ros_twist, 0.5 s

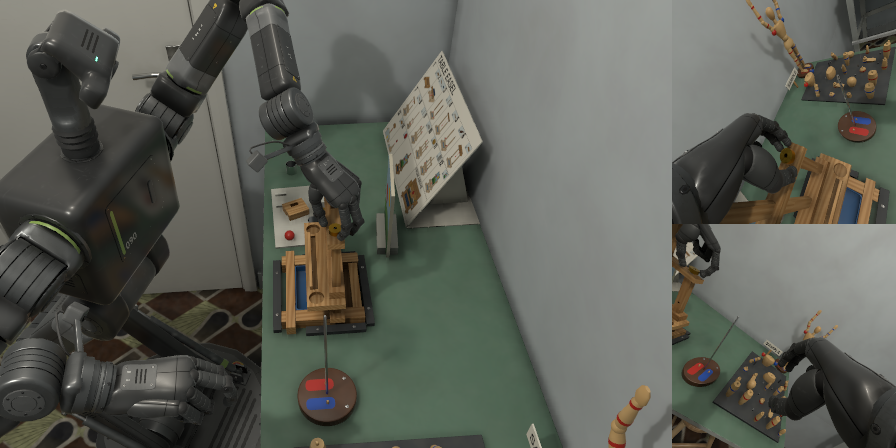R 371 -314 311, 38 18 -91, 82 38 42, 46, tips 15 16 124, 24 77 125, 6 77 125, -10 40 66, -21 39 59. L 437 73 294, 1 1 -100, -94 34 -1, 31, tips 15 -24 124, 24 -70 125, 6 -70 126, -10 -40 66, -22 -39 59. Base. Camera 647 -621 1021, -20 68 -71, 96 28 0

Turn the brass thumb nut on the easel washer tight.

right_twist: {linear: {x: 0.001, y: 0.000, z: 0.000}, angular: {x: 0.00, y: 0.00, z: 0.00}}
right_gripper: {position: 0.046}
right_thumb: {thumb_x: 0.000, thumb_y: 0.000, thumb_z: 0.000}
right_index: {index_x: 0.000, index_y: 0.000, index_z: 0.000}
right_middle: {middle_x: 0.000, middle_y: 0.000, middle_z: 0.000}
right_ring: {ring_x: 0.000, ring_y: 0.000, ring_z: 0.000}
right_little: {little_x: 0.000, little_y: 0.000, little_z: 0.000}
left_twist: {linear: {x: 0.006, y: -0.002, z: 0.000}, angular: {x: -0.03, y: -0.01, z: 1.98}}
left_gripper: {position: 0.030}
left_thumb: {thumb_x: 0.000, thumb_y: 0.000, thumb_z: 0.000}
left_index: {index_x: 0.000, index_y: 0.000, index_z: 0.000}
left_middle: {middle_x: 0.000, middle_y: 0.000, middle_z: 0.000}
left_ring: {ring_x: 0.000, ring_y: 0.000, ring_z: 0.000}
left_little: {little_x: 0.000, little_y: 0.000, little_z: 0.000}
cmd_vel: {linear: {x: 0.000, y: 0.000}, angular: {z: 0.000}}
